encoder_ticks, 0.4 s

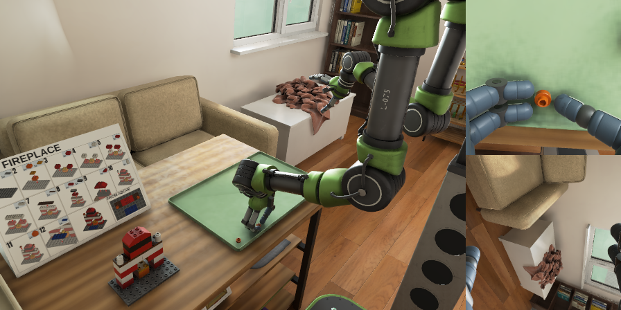R joints 25 -5 115 0 -89 -13, 539 -410 269, 83 -23 -50, 51 -4 86, 126, tips 0 -75 146, 12 74 147, -12 74 147. L joints 3 -12 85 41 -79 77, 360 164 6, 0 0 -100, 1 -100 0, 18, tips 0 18 130, 12 -17 130, -12 -16 130. Torso joints 747. Base. Camera -146 858 751, 58 -64 -50, -72 -69 4
2330,1987,3359,2047,1030,1900,126,0,-75,146,12,74,147,-12,74,147,2082,1915,3016,2513,1150,2928,18,0,18,130,12,-17,130,-12,-16,130,747,0,0,2048

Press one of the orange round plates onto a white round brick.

2329,1987,3358,2047,1030,1901,126,0,-75,146,12,74,147,-12,74,147,2083,1917,3011,2514,1153,2925,9,0,13,129,12,-12,130,-12,-12,130,747,0,0,2048
